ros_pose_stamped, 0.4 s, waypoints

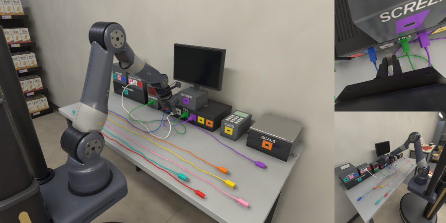R 582 35 61, 47 1 -88, 0 -100 -1, 15. Base. Camera -187 -618 551, 67 60 -44, 67 -74 0
pose: {position: {x: 0.5819, y: 0.0351, z: 0.0610}, orientation: {x: -0.971, y: 0.001, z: -0.241, w: 0.003}}
gripper: {position: 0.0148}
base: {forward: 0.0000, left: 0.0000, turn_left: 0.000}

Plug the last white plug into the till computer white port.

pose: {position: {x: 0.5957, y: 0.0351, z: 0.0530}, orientation: {x: -0.971, y: 0.001, z: -0.240, w: 0.003}}
gripper: {position: 0.0000}
